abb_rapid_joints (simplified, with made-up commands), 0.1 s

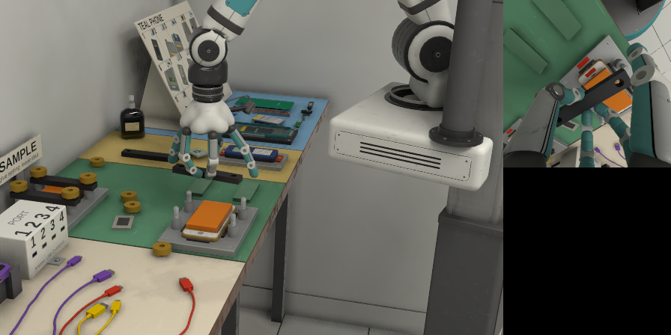R joints -35 22 125 -1 33 -65, 408 240 105, 1 0 -100, -18 98 -1, 22, tips 0 -20 146, 89 -29 145, 11 15 145, -11 15 145, -89 -29 145. Torso joints 723. Base. Camera -336 1358 654, 46 -80 -37, -86 -51 3
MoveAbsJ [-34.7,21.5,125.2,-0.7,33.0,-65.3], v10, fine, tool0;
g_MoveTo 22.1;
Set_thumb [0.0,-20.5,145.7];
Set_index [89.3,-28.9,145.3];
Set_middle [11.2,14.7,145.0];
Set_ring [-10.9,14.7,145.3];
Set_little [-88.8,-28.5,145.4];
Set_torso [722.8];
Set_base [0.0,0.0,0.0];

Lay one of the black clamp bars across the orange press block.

MoveAbsJ [-37.3,21.9,127.7,-0.2,30.5,-68.7], v300, fine, tool0;
g_MoveTo 7.6;
Set_thumb [0.0,-5.0,136.9];
Set_index [89.0,-28.7,145.5];
Set_middle [9.9,3.3,139.4];
Set_ring [-9.8,2.8,139.6];
Set_little [-88.7,-28.4,145.5];
Set_base [-0.2,0.0,0.0];
